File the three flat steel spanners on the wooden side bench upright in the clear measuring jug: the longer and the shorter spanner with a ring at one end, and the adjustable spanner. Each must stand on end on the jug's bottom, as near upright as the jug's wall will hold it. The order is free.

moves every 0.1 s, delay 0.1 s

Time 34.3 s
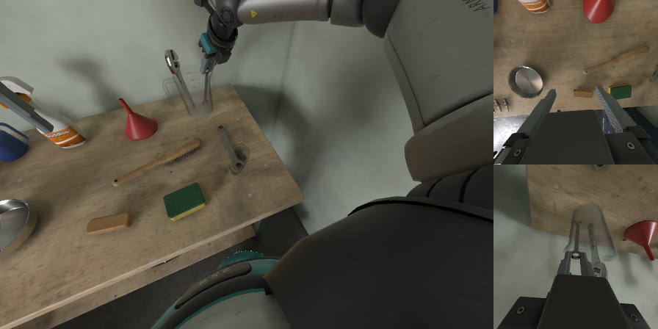C556 R466569387454577545426495433017e550514323 L402554299500600500592500539080e388511235

R500496504493484494500
R500497504494484494500
R500498504494485494500
R499499504495487495500
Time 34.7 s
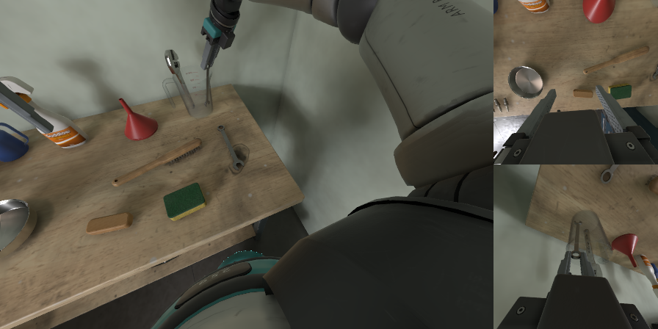C556 R466567389453585526443493418017e541517324 L402553299500600500592500539080e388511235

R499500503496490496500
R500500502497494497500
R501500501499497499500
hold
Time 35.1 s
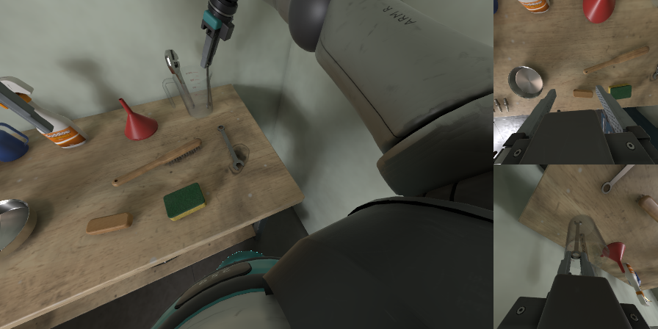C556 R466567390455589512456490411017e523519322 L402554299500600500592500539080e388511235

hold
hold
R499500500500500499500
R500501500
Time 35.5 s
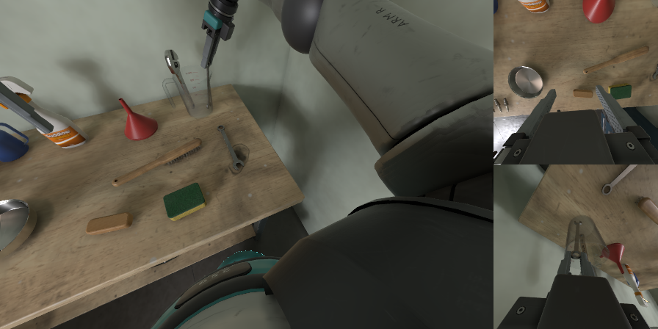C556 R466567390455589512457490410017e523519322 L402553299500600500592500539080e388511235

R500504500
R500505501
R500505501
R499505500
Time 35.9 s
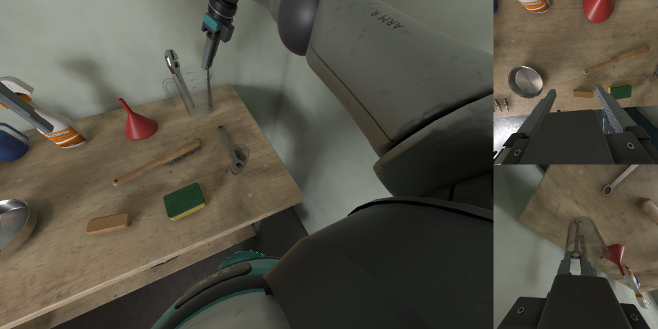C556 R466569390456589512457491410017e521519322 L402553299500600500592500539080e388511235

R500500500
hold
hold
hold
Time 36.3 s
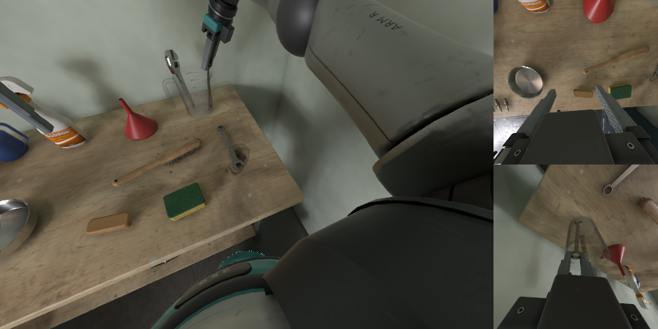C556 R466569390456589512457491410017e521520322 L402554299500600500592500539080e388511235

hold
hold
R500500500500500500514
hold
hold
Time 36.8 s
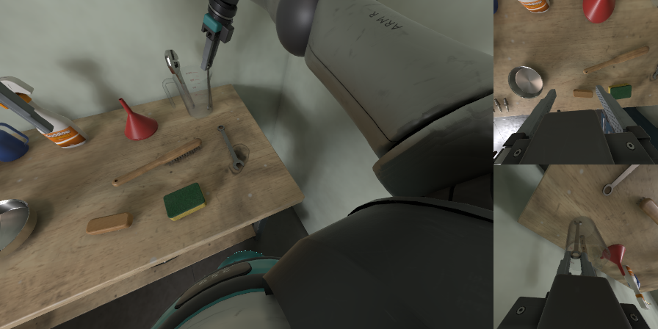C556 R466569390456589512457491410019e521520322 L402553299500600500592500539080e388511235

hold
hold
hold
R505491500
R510482500
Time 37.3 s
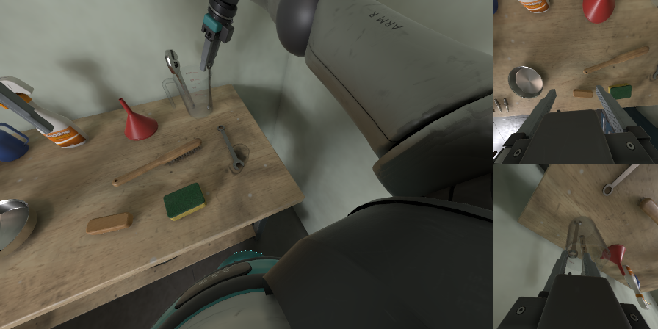C556 R466569390456589512457491410031e521520322 L402554299500600500592500539080e388511235

R512481495500502500500
R510486488499503500500
R510487485499504499500
R509487485500504499503
